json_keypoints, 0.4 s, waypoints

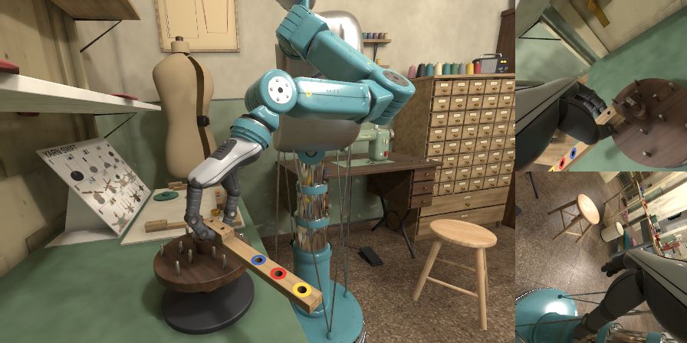R 2 -254 0, 3 28 -96, -100 -4 -4, 96, tips 15 -12 123, 21 106 124, 4 106 125. L 133 650 160, 1 1 -100, -59 -80 -2, 17, tips 16 -32 123, 23 -64 125, 7 -64 124. Base. Camera -15 970 329, 23 -94 -24, -97 -23 -5
{"right": {"points": [-1.5, -287.7, 115.4, 59.5, -251.7, 2.5, -56.3, -256.0, -1.9], "thumb": [15.1, -12.0, 123.1], "index": [21.2, 105.6, 124.2], "middle": [4.0, 106.3, 125.3]}, "left": {"points": [131.3, 648.6, 280.1, 121.7, 635.4, 159.9, 143.4, 664.8, 160.5], "thumb": [15.8, -32.4, 123.4], "index": [23.4, -64.1, 124.8], "middle": [6.6, -64.0, 124.4]}, "base": [0.0, 0.0, 0.000]}

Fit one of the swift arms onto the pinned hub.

{"right": {"points": [-1.6, -287.7, 115.4, 59.4, -251.8, 2.5, -56.4, -256.1, -1.9], "thumb": [15.0, -12.0, 123.1]}, "left": {"points": [131.5, 648.1, 266.5, 126.3, 641.6, 146.3, 139.1, 659.1, 146.8], "thumb": [17.5, -51.4, 116.4], "index": [22.6, -53.7, 121.8], "middle": [5.6, -55.0, 121.4]}, "base": [0.2, -0.1, 0.000]}
